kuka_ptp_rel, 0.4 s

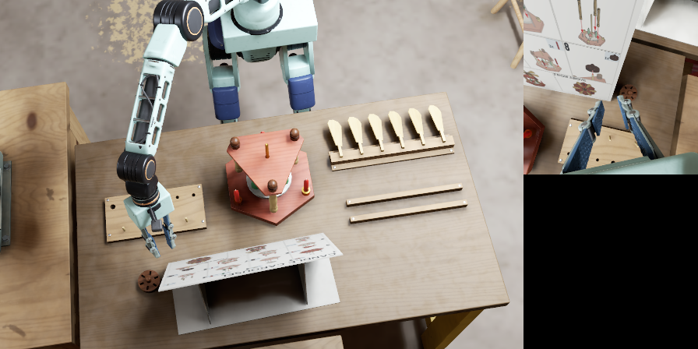R joints 41 56 23 57 -11 55 -55, 677 -328 137, 31 1 -95, 47 -87 14, 32. Torso joints 395. Base. Camera 1286 -96 1747, -43 2 -90, 14 99 -4

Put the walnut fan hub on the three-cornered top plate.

PTP_REL {A1 -0.44, A2 11.48, A3 -2.50, A4 -15.02, A5 5.50, A6 -0.93, A7 14.21}
